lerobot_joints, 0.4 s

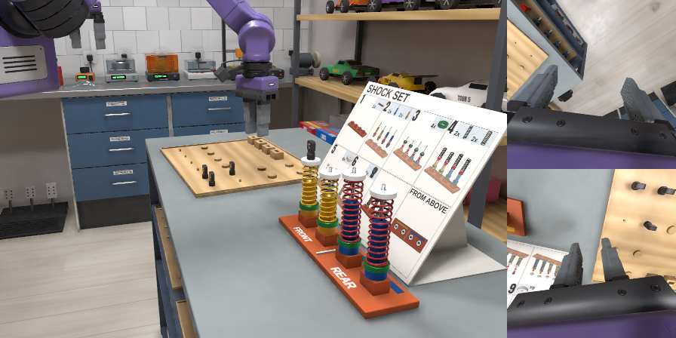R joints 131 -4 -40 110 63 -49 -37, 412 -459 981, 0 -1 -100, 32 95 -1, 30. L joints 155 13 23 102 -4 -72 49, 490 166 1153, 0 0 -100, 0 100 0, 94. Torso joints 838. Base. Camera -474 -966 1220, 82 48 -31, 50 -86 0
{"right_j1.pos": 130.7, "right_j2.pos": -4.2, "right_j3.pos": -39.8, "right_j4.pos": 110.2, "right_j5.pos": 63.4, "right_j6.pos": -48.6, "right_j7.pos": -37.1, "right_grip.pos": 32, "left_j1.pos": 155.0, "left_j2.pos": 13.3, "left_j3.pos": 23.0, "left_j4.pos": 101.8, "left_j5.pos": -4.1, "left_j6.pos": -72.0, "left_j7.pos": 48.5, "left_grip.pos": 100, "t1.pos": 837.5, "forward.pos": 0.0, "left.pos": 0.0, "turn_left.pos": 0.0}

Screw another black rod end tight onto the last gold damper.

{"right_j1.pos": 129.7, "right_j2.pos": -5.8, "right_j3.pos": -29.8, "right_j4.pos": 107.5, "right_j5.pos": 58.0, "right_j6.pos": -42.8, "right_j7.pos": -61.5, "right_grip.pos": 32, "left_j1.pos": 155.0, "left_j2.pos": 13.3, "left_j3.pos": 23.0, "left_j4.pos": 101.8, "left_j5.pos": -4.1, "left_j6.pos": -72.0, "left_j7.pos": 48.5, "left_grip.pos": 100, "t1.pos": 837.3, "forward.pos": -0.2, "left.pos": 0.0, "turn_left.pos": 0.0}
